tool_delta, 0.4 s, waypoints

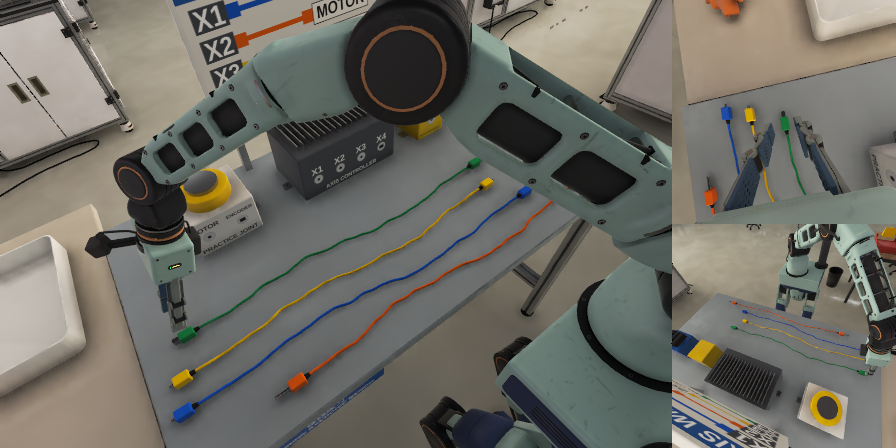R -339 559 300, -27 94 -20, -60 1 80, 36. Base. Camera 651, -7 76 65, 100 9 0

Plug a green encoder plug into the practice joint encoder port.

R482498562498500505500 B500500500
